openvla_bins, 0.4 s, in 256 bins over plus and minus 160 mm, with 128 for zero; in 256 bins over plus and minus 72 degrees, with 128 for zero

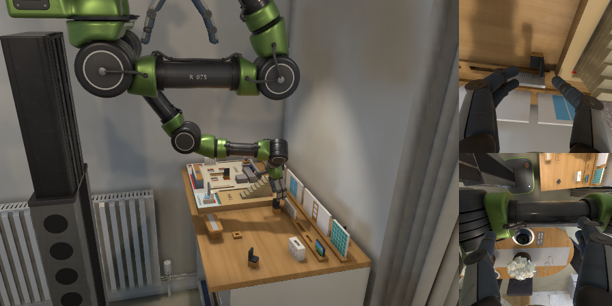R -107 -254 753, -1 93 37, 97 -8 21, 126, tips 0 -75 146, 12 74 147, -12 74 147. L 199 168 1439, 16 90 41, -27 -36 89, 53, tips 0 36 146, 12 -34 147, -12 -34 147. Base. Camera 1636, 1 -93 -37

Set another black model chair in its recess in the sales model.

128 128 128 128 128 128 255 128 128 128 128 128 128 128 128 128 128 130 129 128 128 128 107 128 128 128 128 128 128 128 128 128 128 128 128
